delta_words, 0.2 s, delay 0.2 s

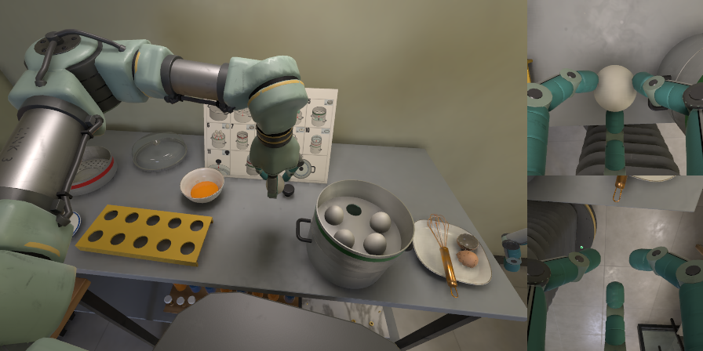R 411 352 149, 0 100 -1, 85 -1 -53, 30, tips 0 -23 146, 20 12 146, -20 12 146. L 25 369 362, 4 97 23, 92 -13 37, 33, tips 0 26 146, 23 -12 147, -20 -12 146. Base. Head 14 44. Camera 569, 0 70 72, 100 0 0

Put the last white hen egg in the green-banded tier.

R right 0 tipaway 0 open 1t500500500i500500500m500500500 L right 112 up 23 near 9 tipaway 0 close 15t500491497i489509495m507504497 B500500500
